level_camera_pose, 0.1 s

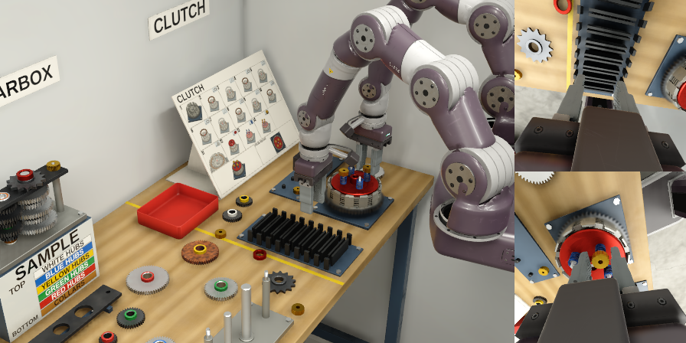R 284 903 1602, 0 100 0, 76 0 -65, 32. L 128 884 1401, 1 100 0, 54 0 84, 45. Base. Camera 1019, 0 50 87, 100 0 0
R571726650500600500576500435032 L532721600501600500554500584045 B500500500

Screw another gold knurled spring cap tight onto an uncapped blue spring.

R571726650500600500598500479032
